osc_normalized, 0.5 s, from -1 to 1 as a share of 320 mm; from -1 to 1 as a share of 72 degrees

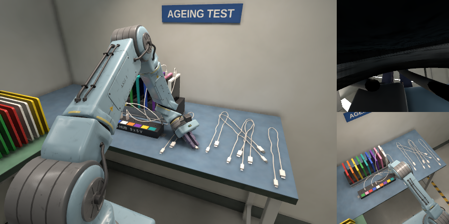R 528 -104 814, -35 -74 -57, 90 -43 0, 10. Camera -77 -248 1271, 82 34 -45, 38 -92 0

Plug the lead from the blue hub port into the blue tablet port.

[-0.006, 0.035, 0.217, 0.070, -0.018, 0.011, 1.00]
